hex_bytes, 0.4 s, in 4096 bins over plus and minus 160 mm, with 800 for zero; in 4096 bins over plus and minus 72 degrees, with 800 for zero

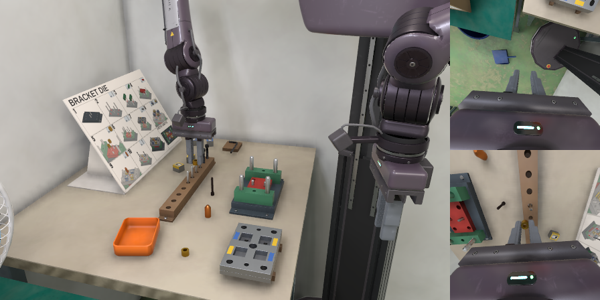R -88 443 966, 0 100 0, -96 0 27, 15. L 247 345 496, 0 100 0, 14 0 99, 24. Camera 531, 0 39 92, 100 1 0

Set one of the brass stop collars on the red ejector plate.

8463BA7EE800800800FFF801800800800800800C7F
